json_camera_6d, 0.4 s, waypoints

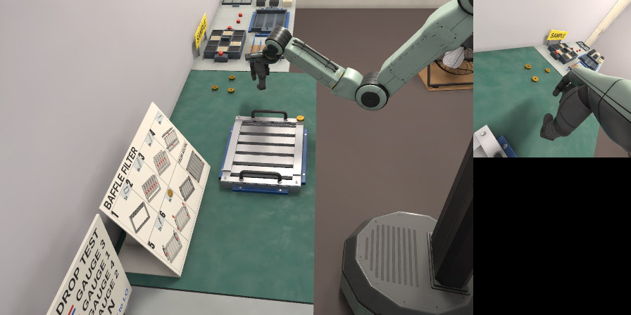R 77 -281 1591, -5 75 65, -23 -64 73, 34, tips 21 21 132, 20 95 142, 7 52 89, -13 49 80. Base. Camera 976, -6 -74 -67
{"arm": {"position": [0.077, -0.281, 1.591], "rotation": [-0.971, 0.119, -0.206, -0.234, -0.645, 0.728], "gripper": 0.034, "thumb": [0.021, 0.021, 0.132], "index": [0.020, 0.095, 0.142], "middle": [0.007, 0.052, 0.089], "ring": [-0.013, 0.049, 0.080]}, "base": [0.000, 0.000, 0.000]}

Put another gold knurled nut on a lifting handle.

{"arm": {"position": [0.009, -0.312, 1.656], "rotation": [-0.940, 0.124, -0.318, -0.322, -0.627, 0.709], "gripper": 0.023, "thumb": [0.022, 0.026, 0.129], "index": [0.021, 0.090, 0.135], "middle": [0.007, 0.052, 0.089], "ring": [-0.013, 0.049, 0.080]}, "base": [0.000, 0.000, 0.000]}
